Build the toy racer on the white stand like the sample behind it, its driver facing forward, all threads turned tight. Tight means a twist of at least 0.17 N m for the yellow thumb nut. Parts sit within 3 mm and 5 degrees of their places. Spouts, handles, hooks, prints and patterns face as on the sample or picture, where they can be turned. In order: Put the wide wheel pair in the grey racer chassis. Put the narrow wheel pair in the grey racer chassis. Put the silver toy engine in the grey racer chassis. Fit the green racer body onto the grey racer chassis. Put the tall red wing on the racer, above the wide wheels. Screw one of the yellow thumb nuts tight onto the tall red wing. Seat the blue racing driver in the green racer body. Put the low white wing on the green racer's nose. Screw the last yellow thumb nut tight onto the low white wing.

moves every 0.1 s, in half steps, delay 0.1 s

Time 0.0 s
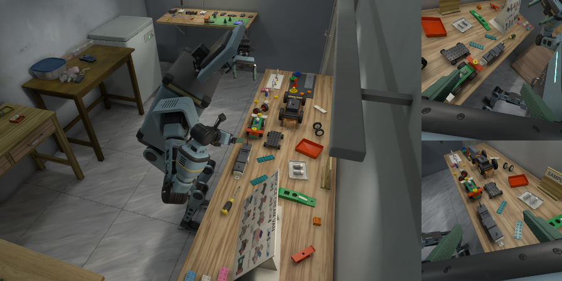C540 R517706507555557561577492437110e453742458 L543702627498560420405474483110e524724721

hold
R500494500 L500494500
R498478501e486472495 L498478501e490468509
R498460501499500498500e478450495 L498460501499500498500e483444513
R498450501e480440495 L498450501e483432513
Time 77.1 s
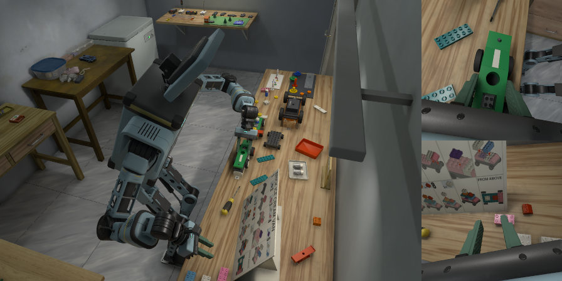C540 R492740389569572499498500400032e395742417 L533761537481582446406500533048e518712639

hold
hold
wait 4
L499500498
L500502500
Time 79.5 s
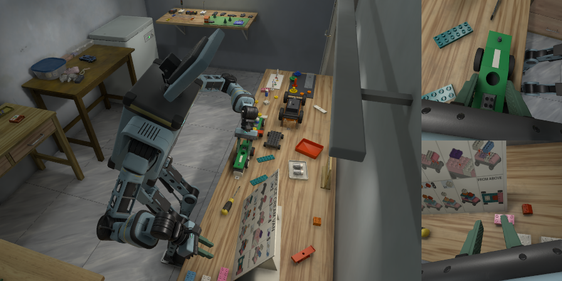C540 R492740389569572499498500400032e395742417 L533762537481583447406500533048e519713639

L500500500
L500502500502498499500
L502502499
hold
L501500502
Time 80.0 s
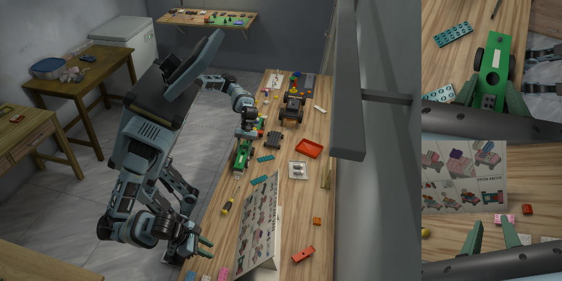C540 R492740389569572499498500400032e395742417 L533763537482583448406500533048e519713638

L499500504500502500500
hold
L501502504
L501504502
hold
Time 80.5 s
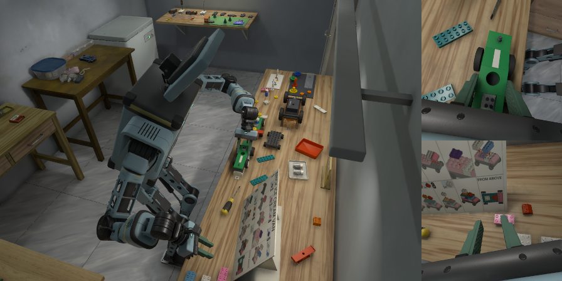C540 R492740389569572499498500400032e395742417 L533763537481583447406500534048e519713639

hold
hold
L501502502
L501508502
L501512502
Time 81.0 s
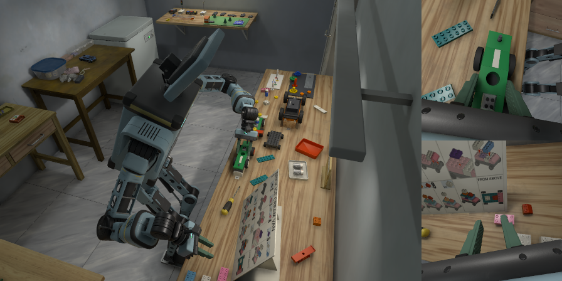C540 R492740389569572499498500400032e395742417 L533764537481583447406500534048e519713638

L501512502
L500500500500500500500
hold
hold
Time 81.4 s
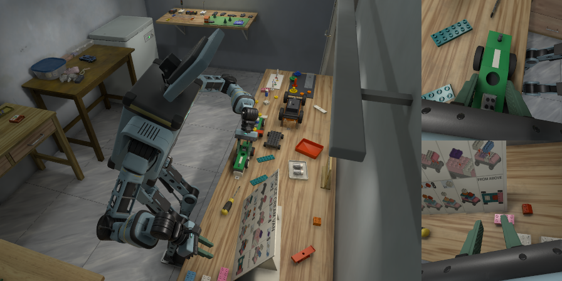C540 R492740389569572499498500400032e395742417 L533764537481583447406500534048e519713638

hold
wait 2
L501500502500500500511
hold
hold
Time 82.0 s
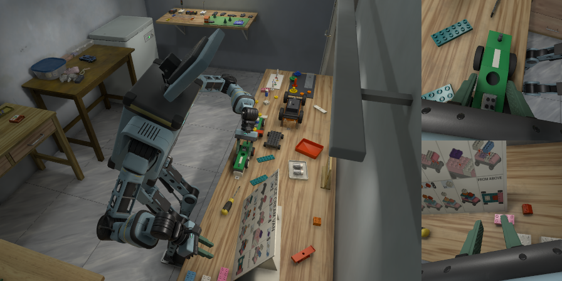C540 R492740389569572499498500400032e395742417 L533764537481583447406500534059e518713639

hold
R500498500 L500496500
R500482500 L500476500
R500460500 L505450503499498498500
R500438500 L523424508496488499500
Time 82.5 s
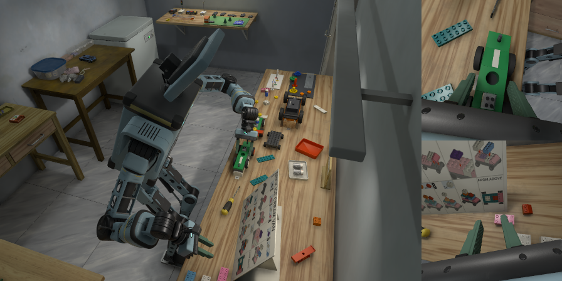C540 R492738389569572499498500400032e396740415 L533761537481583447406500533059e519711639

R500422500 L542406518490476501500
R501420502 L561398525485466500500
R501428502 L572398530483460498500
R500446500 L575400534481458499500
